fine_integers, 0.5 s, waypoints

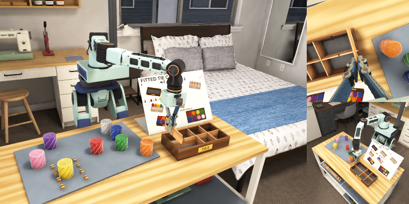R 681 97 901, 0 0 -100, -6 -100 0, 3. Base. Camera 1470 -489 1474, -77 48 -42, 51 86 4
68074,9736,90130,31380,-966,12,269,0,0,0

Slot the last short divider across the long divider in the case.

68067,9730,90133,31374,-935,-45,0,0,5636,0
